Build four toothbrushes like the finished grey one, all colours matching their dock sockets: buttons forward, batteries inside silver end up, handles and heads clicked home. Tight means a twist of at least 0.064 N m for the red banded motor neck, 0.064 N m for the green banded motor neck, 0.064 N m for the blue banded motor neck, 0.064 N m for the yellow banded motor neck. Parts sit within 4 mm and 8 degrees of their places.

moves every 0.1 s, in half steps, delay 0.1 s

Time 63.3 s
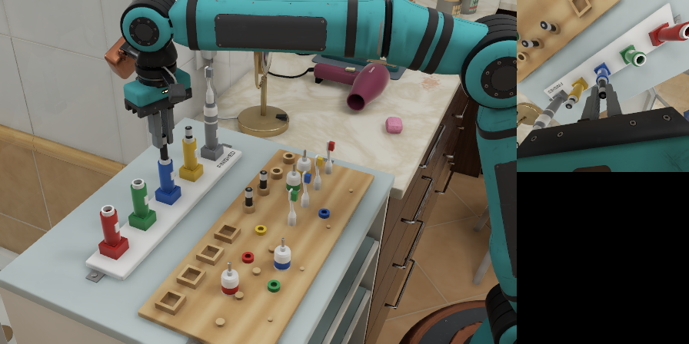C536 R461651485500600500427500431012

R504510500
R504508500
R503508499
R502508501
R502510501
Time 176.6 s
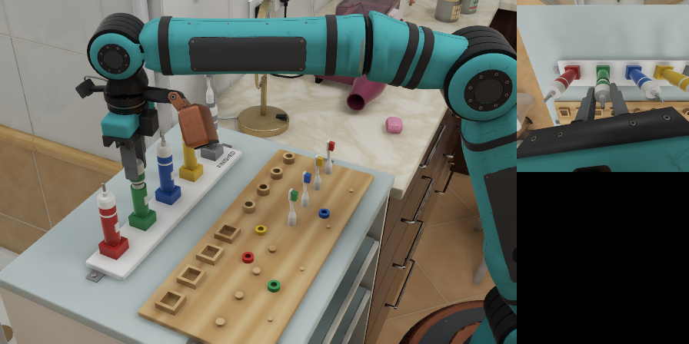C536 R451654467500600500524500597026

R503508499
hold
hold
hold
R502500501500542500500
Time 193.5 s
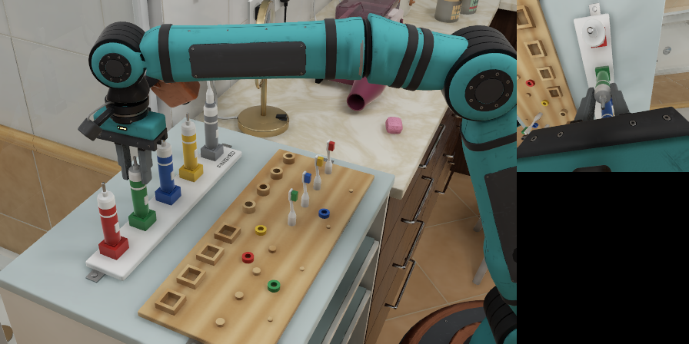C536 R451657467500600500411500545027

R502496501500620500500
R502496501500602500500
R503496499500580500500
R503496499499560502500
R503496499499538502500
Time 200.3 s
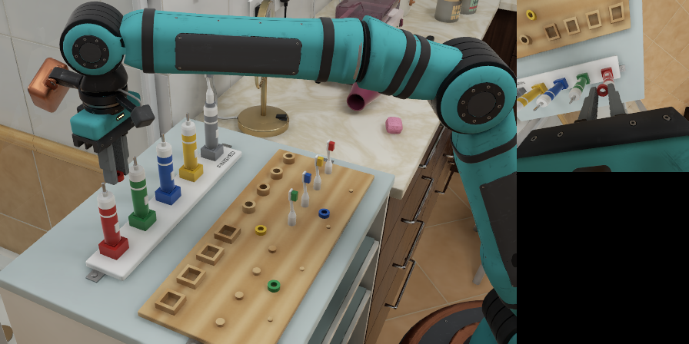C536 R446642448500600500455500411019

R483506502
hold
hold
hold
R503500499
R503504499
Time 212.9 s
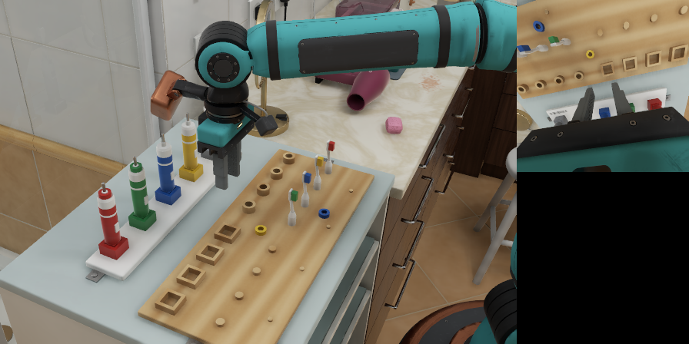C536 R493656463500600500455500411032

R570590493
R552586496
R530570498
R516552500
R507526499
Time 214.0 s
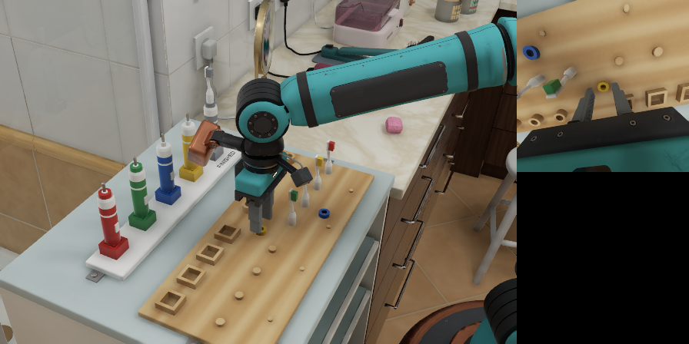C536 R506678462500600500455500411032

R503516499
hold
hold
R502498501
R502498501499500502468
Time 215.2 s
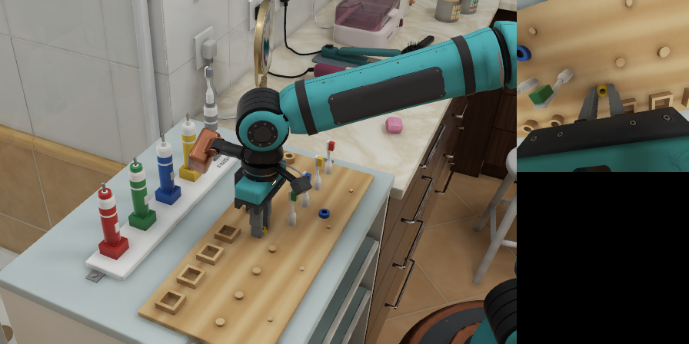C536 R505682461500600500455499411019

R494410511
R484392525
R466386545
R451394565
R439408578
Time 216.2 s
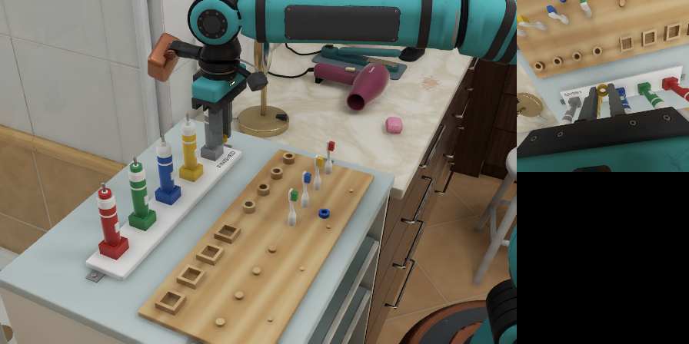C536 R486645486500600499455499411019

R426468594
R435482585
R453502561
R475516537
R492516514
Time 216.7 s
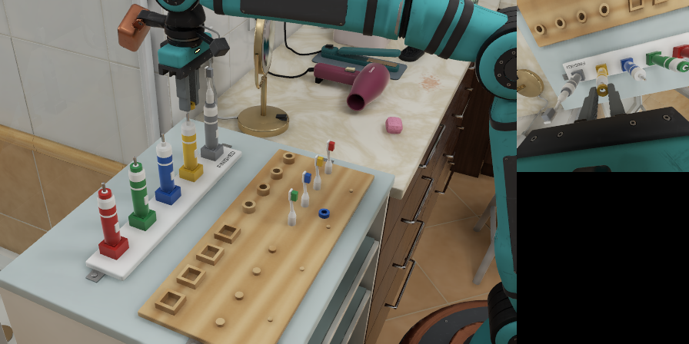C536 R471641504500600499455499411019

hold
hold
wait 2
R503502499
R501506498
R501510498
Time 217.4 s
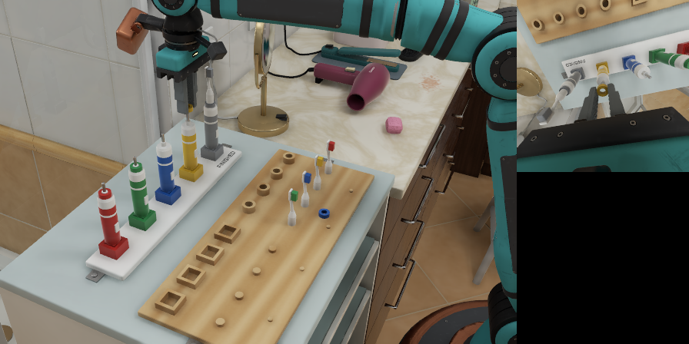C536 R470643505500600500455500411019

R503510499
R502512501
R504510502
R502510501
R503510499
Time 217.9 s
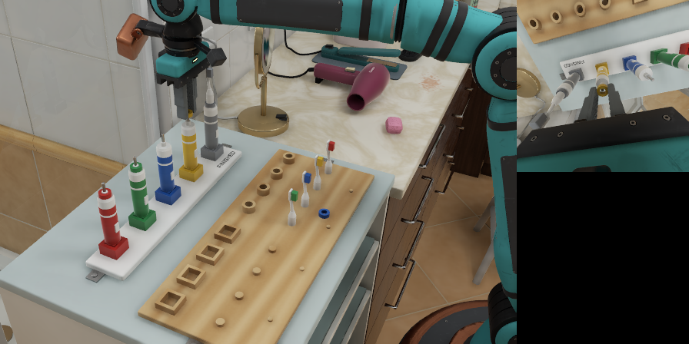C536 R470646505500600500455500411019

R503510499
R504510500
R504510500
R504510500
R502510501
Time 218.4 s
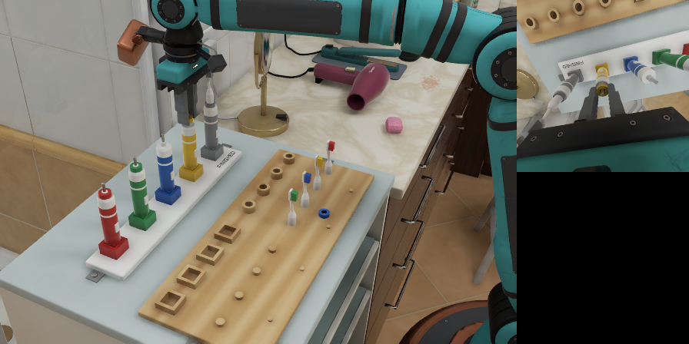C536 R470649505500600500455500411019

R502510501
hold
hold
hold
R503500499500500500513
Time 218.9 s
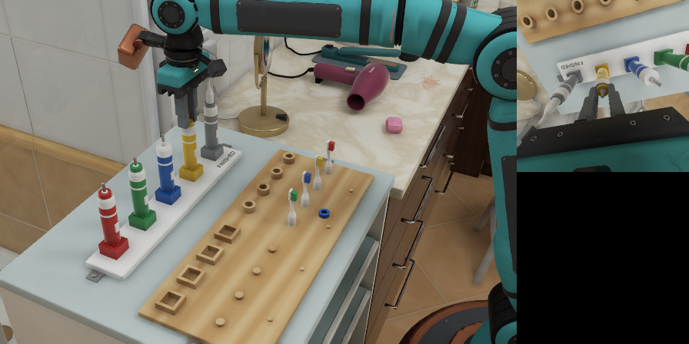C536 R470651505500600500455500411019

R503502499
hold
hold
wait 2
R505484498
R511466497
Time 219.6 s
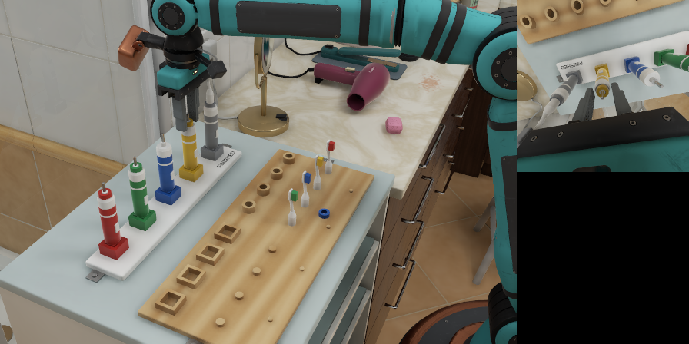C536 R470652505500600500455500411032

R530452487
R560450473
R590458460
R609470450
R616486447
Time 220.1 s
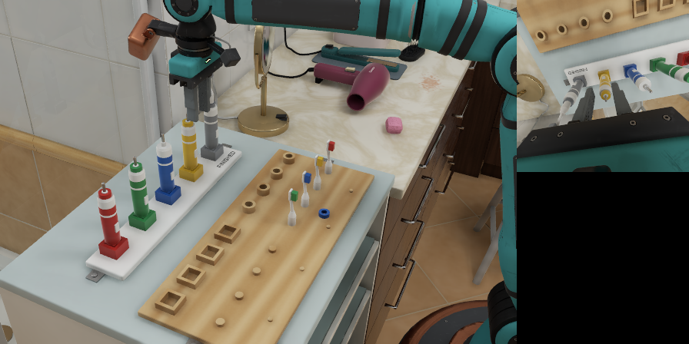C536 R478644501500600500455500411032

R616498445
R618510446
R618516446
R616524445
R614532446
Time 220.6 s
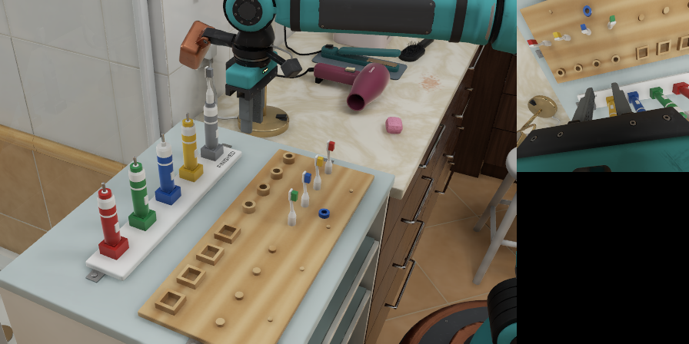C536 R504644489499600500455500411032

R610544448
R606554451
R596570457
R582586463
R561598472
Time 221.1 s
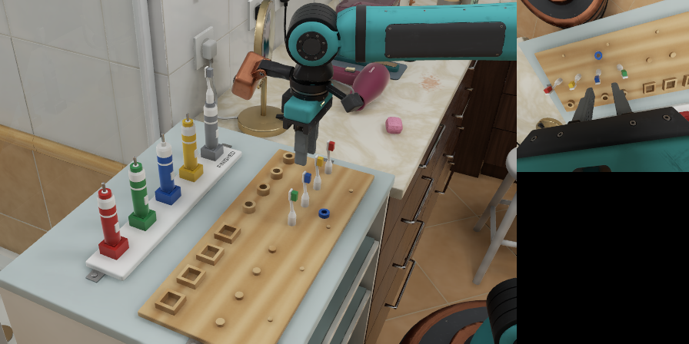C536 R528655478499600500455500411032

R537602482
R518590492
R506570497
R503542499
hold
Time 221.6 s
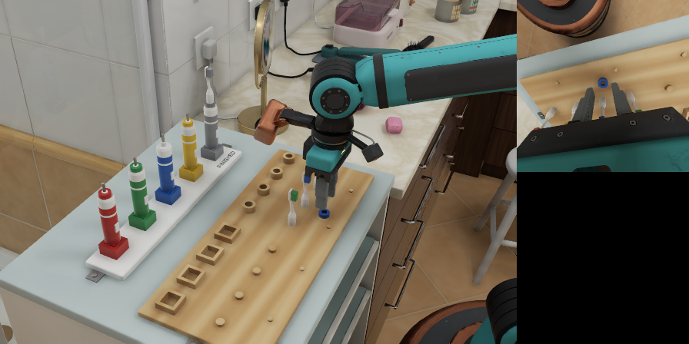C536 R536675474500600500455500411032

hold
hold
R501498498
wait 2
R501500498
hold
R501498498
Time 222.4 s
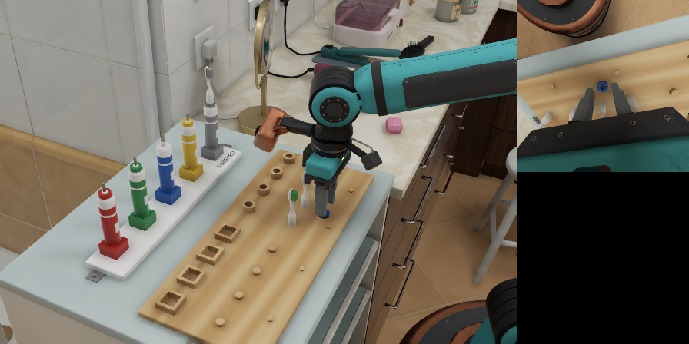C536 R536678474500600500455500411032

hold
hold
R503510499
R503520499
R503522499
R503514499
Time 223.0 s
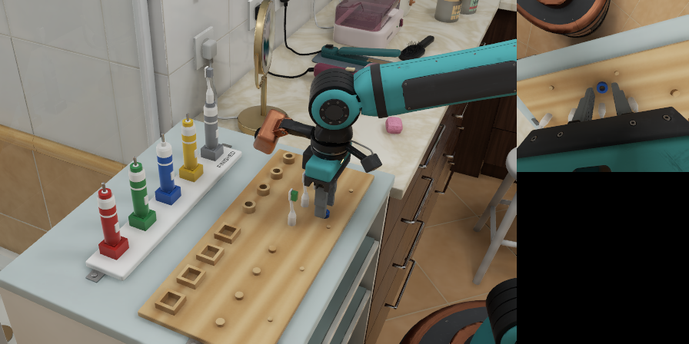C536 R536680474500600500455500411032

R503506499
hold
hold
R500498500500500500468
hold
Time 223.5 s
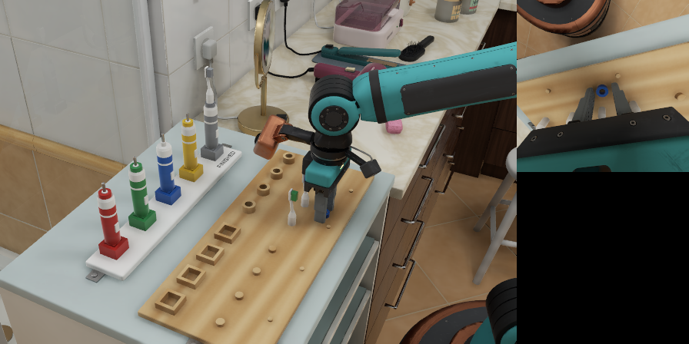C536 R536682474500600500455500411032

hold
R503498499
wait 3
R503474499
R502448501
R500412500
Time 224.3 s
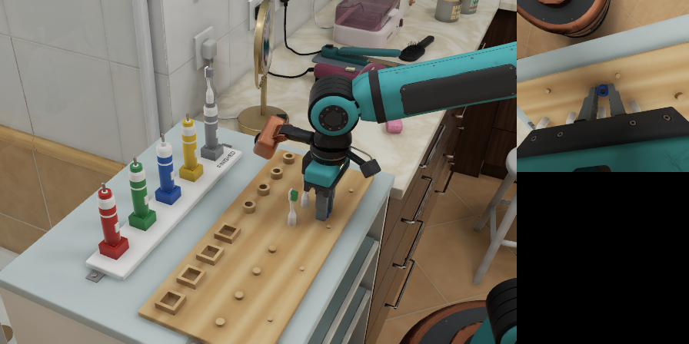C536 R536681474500600500455500411020

R493392501
R468386505
R438394509
R410412515
R393426517
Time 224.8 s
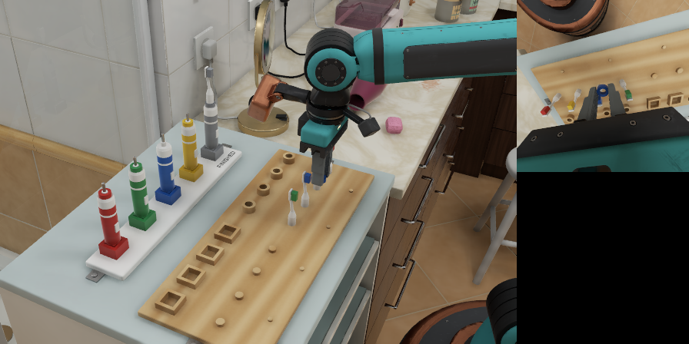C536 R531660475500600500455499411020

R383438518
R378448520
R375456521
R375460521
R372466521
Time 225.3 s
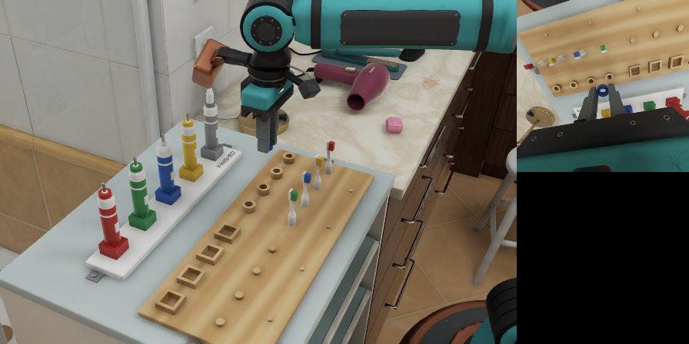C536 R505646478500600500455500411020

R372470521
R369478522
R372482521
R379492521
R394500520
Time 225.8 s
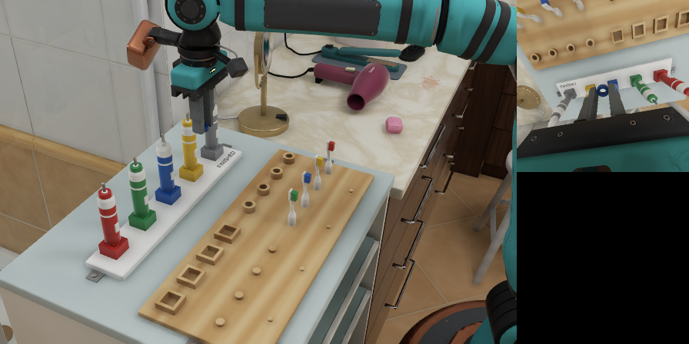C536 R477640483500600500455500411020

R426514514
R459522509
R486518504
hold
R500500500
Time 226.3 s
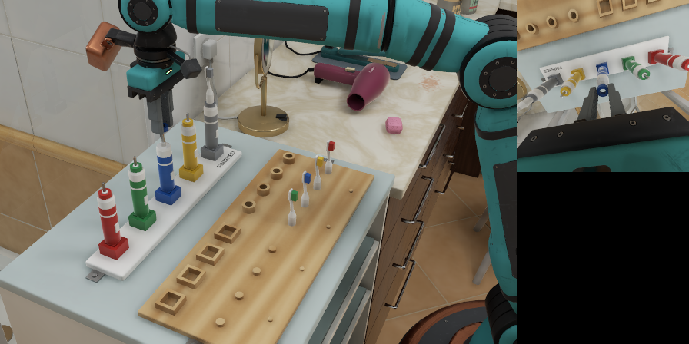C536 R461642485500600500455500411020

hold
hold
hold
hold
R505496503
hold
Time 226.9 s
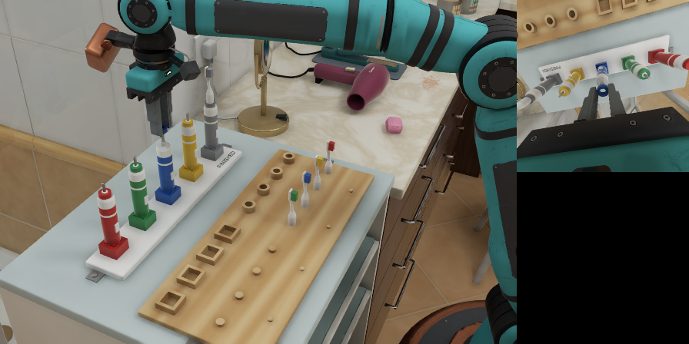C536 R461643485500600500455500411020

hold
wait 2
R503498499
R503504499
R503508499
R504510502
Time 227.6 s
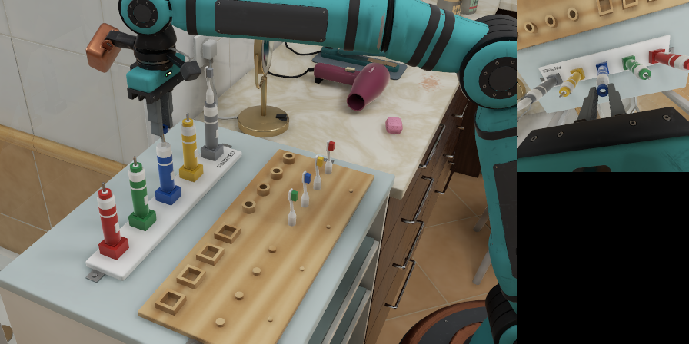C536 R461643485500600500455500411020

R504510502
R504510502
R503510499
R503510499
R503510499
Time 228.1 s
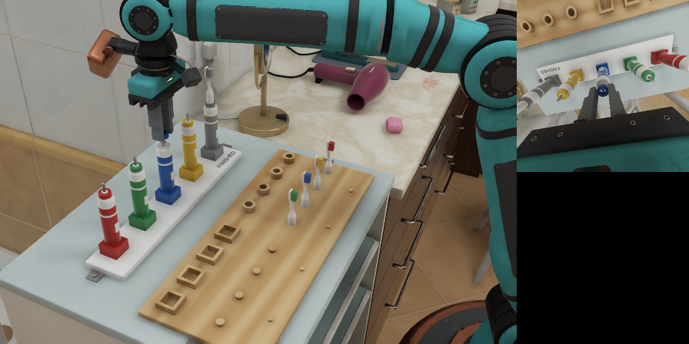C536 R461646486500600500455500411020

R502510501
R502510501
R502510501
R503510499
R504510500
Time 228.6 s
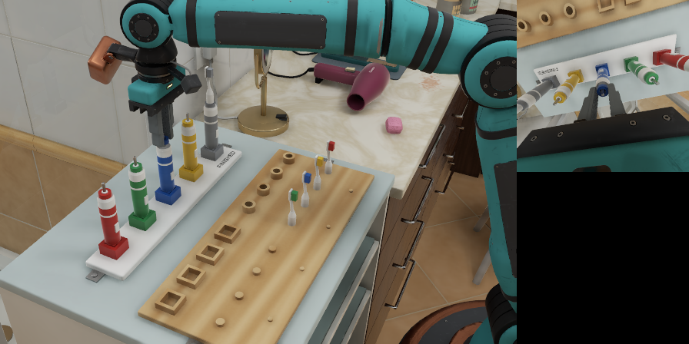C536 R461649486500600500455500411020

R504508500
hold
hold
hold
R503498499500500500512
R503500499
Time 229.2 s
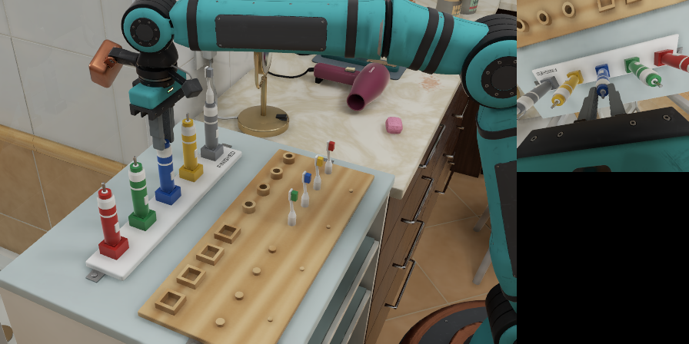C536 R461651486500600500455500411020

hold
hold
hold
R502496501
R506488501
R513474498
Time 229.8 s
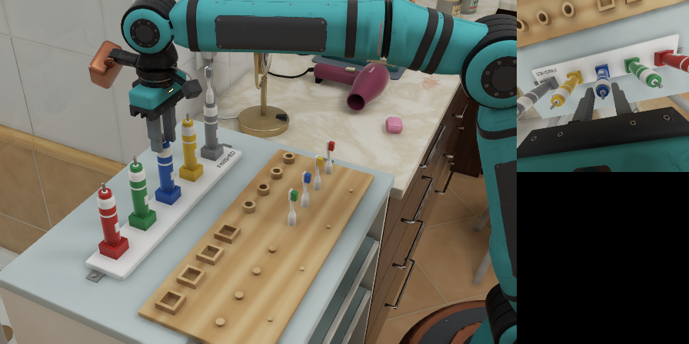C536 R461651486500600500455500411032

R533466490500500500495
R561470481
R590484474
R609494468
R617504466
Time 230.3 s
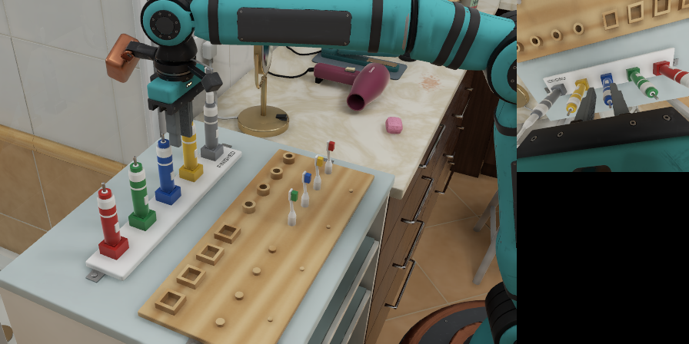C536 R472647482500600500455500411027

R618510464
R619514462
R618516464
R618520464
R617524466
